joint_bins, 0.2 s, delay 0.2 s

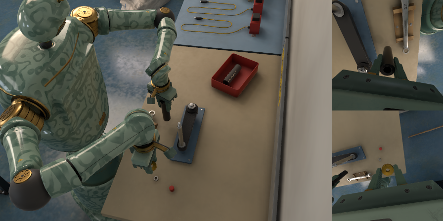R joints 124 49 -112 111 -104 100 -152, 448 -229 1080, 1 0 -100, -2 -100 0, 33. L joints 82 34 -88 118 113 -111 7, 386 108 937, 0 1 -100, -92 40 1, 31. Torso joints 339. Base. Camera 705 -656 1955, -24 57 -78, 96 25 -11

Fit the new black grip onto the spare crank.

128 128 128 128 128 128 128 53 154 126 131 125 159 122 132 1 128 128 128 128
